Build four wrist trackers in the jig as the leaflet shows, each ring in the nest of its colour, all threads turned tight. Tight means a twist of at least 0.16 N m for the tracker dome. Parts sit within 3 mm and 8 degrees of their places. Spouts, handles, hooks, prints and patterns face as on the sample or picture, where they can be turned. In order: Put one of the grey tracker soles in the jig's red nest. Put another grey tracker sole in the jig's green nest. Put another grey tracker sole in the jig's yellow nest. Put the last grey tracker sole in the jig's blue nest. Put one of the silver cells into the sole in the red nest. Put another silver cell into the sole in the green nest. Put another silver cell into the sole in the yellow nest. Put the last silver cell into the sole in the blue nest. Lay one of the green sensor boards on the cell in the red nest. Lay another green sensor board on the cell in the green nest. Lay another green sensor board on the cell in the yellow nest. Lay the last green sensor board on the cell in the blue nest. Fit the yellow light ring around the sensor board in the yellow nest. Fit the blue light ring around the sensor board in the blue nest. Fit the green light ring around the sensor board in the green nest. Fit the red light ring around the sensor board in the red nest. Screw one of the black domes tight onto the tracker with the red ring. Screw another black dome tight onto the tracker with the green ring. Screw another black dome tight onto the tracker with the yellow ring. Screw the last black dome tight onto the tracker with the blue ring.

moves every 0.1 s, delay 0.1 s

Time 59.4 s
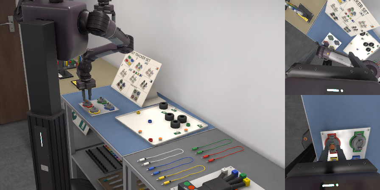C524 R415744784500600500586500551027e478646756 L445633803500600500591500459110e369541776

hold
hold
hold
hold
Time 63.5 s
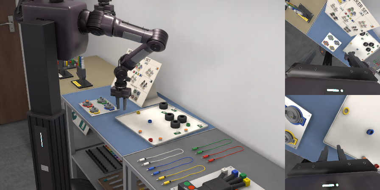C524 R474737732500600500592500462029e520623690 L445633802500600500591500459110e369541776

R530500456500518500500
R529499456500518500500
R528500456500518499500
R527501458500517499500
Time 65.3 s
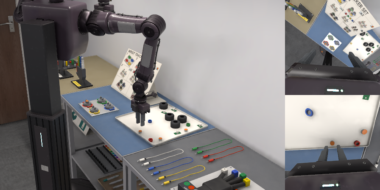C524 R500741695500600500560500420029e514602665 L445633803500600500591500459110e369541776

hold
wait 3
R499507500
R499515500
R499521499
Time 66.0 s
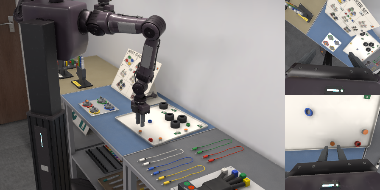C524 R500744695500600500560500420029e515605667 L445633802500600500591500459110e369541776

R499524499
R499519500
R499510500
R498503499
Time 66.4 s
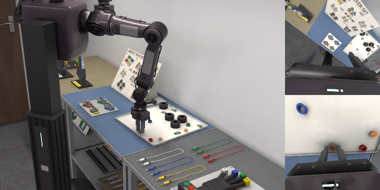C524 R500752695500600500560500420029e517611671 L445633803500600500591500459110e369541776

R498500499
hold
R499499500500500500471
hold
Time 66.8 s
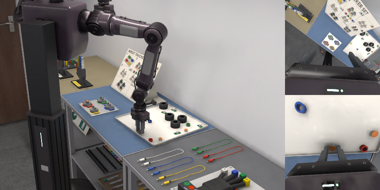C524 R500753694500600500560500420029e517612672 L445633802500600500591500459110e369541776

hold
hold
hold
hold
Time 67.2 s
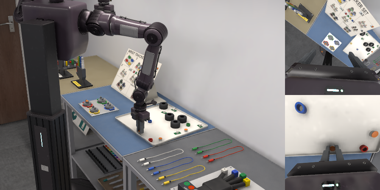C524 R500753695500600500560500420018e517612672 L445633803500600500591500459110e369541776

hold
hold
R499488500
R498476501
R495467510500496499500
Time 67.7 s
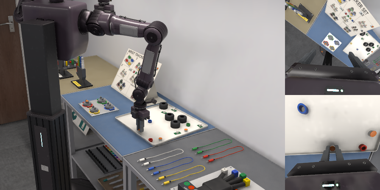C524 R500749695500600500560500420018e517611671 L445633803500600500591500459110e369541776

R489466523500491500500e494484486
R484475536500486500500
R481487545500483500500
R479496549500482500500
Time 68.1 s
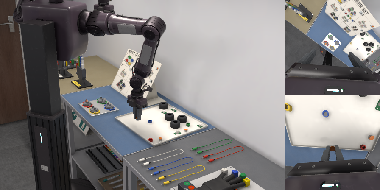C524 R495737707500600500572500431018e515605666 L445632802500600500591500459110e369541776

R479499550500482500500
R478499549500482500500
R477499548500481500500e508526545
R476499547500481500500
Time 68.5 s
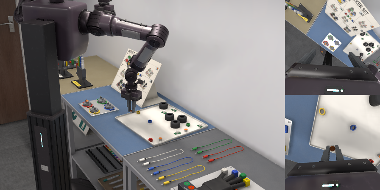C524 R486737729500600500588500453018e519616679 L445633803500600500591500459110e369541776

R475499547500482499500
R473500546500482500500
R471499546500481500500
R470499544500481500500
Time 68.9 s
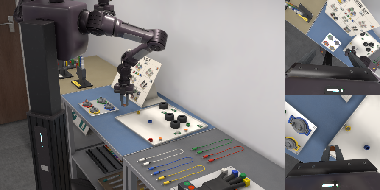C524 R475737749500600500598500480018e520627701 L445633803500600500591500459110e369541776

R468499544500482500500
R467499542500482500500e481512552
R466499541501481500500e477509551
R465499540501481500500
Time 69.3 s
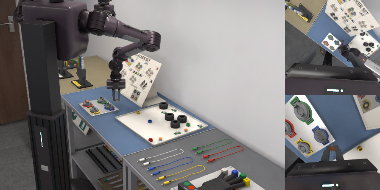C524 R461737769500600500600500509018e514634724 L445633803500600500591500459110e369541776

R464499539500482500500
R464499539500482500500
R465500538500482499500
R470502533501485500500
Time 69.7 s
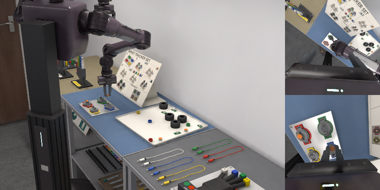C524 R446737786500600500593500536018e501637743 L445633803500600500591500459110e369541776

R476504526501488500500
R485507515500493500500
R493507507500497500500
R497504501
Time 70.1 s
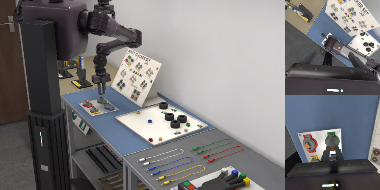C524 R437740796500600500587500550018e489638754 L445633803500600500591500459110e369541776

hold
hold
hold
hold
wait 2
